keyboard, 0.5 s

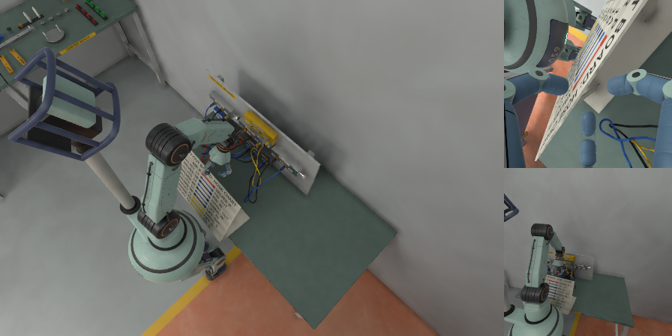R -201 1243 568, -38 86 -33, 66 50 56, 44, tips 0 -30 132, 26 15 132, -26 15 133. Base. Camera 2278, -2 90 43, 100 2 0

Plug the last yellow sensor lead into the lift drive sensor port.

> a13 f35 s12 x4 thumb 0 3 0 index -3 -2 0 middle 3 -2 0
